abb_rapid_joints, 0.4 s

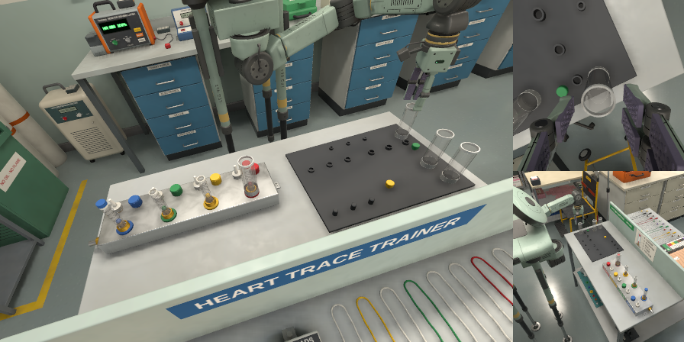R joints -99 106 78 94 73 100 119, 561 389 140, 0 0 -100, -89 46 0, 50. Torso joints 606. Base. Camera 1040 -175 521, -69 11 -71, 26 96 -11
MoveAbsJ [-98.5,106.2,78.3,93.6,72.9,100.0,119.1], vmax, fine, tool0;
g_MoveTo 49.9;
Set_torso [605.8];
Set_base [0.0,0.0,0.0];

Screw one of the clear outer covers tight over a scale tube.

MoveAbsJ [-99.1,103.2,81.0,96.3,75.7,97.1,118.1], vmax, fine, tool0;
Set_base [-0.1,-0.1,0.0];
